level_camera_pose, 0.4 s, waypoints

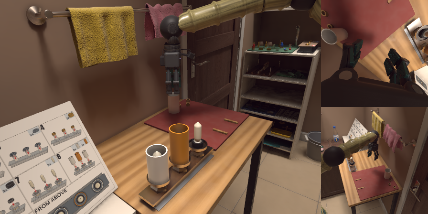R 39 282 823, 0 100 -1, -16 0 -99, 70. Camera 1315, -2 41 91, 100 6 0
R510571456500600499484500401070

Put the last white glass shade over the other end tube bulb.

R511580496500600501456501410070
